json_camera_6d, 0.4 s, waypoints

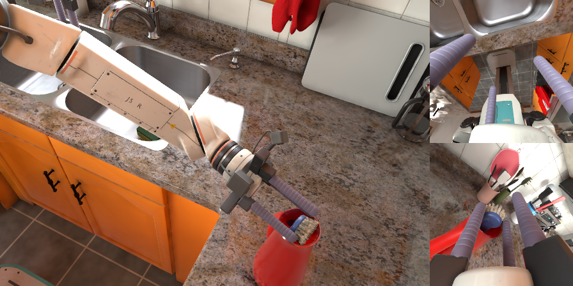R 152 129 602, 75 60 -29, 15 -57 -81, 57. L -369 -257 825, -5 64 77, 90 36 -24, 116. Camera 1705, 5 -64 -77
{"right": {"position": [0.152, 0.129, 0.602], "rotation": [0.646, -0.563, 0.515, 0.146, -0.570, -0.808], "gripper": 0.057}, "left": {"position": [-0.369, -0.257, 0.825], "rotation": [0.433, -0.678, 0.594, 0.900, 0.362, -0.243], "gripper": 0.116}}

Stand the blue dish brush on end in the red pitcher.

{"right": {"position": [0.120, 0.068, 0.575], "rotation": [0.646, -0.566, 0.512, 0.139, -0.572, -0.808], "gripper": 0.080}, "left": {"position": [-0.370, -0.257, 0.824], "rotation": [0.433, -0.679, 0.593, 0.900, 0.361, -0.244], "gripper": 0.116}}
